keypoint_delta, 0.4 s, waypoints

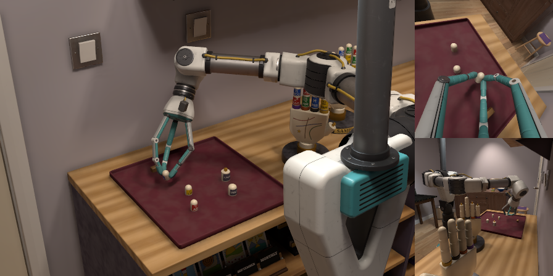R -122 818 1264, -26 78 -57, -91 1 41, 11, tips 0 -24 202, 6 2 199, -6 2 199. Base. Camera 873, 0 49 87, 100 1 0

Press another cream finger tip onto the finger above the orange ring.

R515541515475467476496466466t500507499i497494498m503496499 B500500500
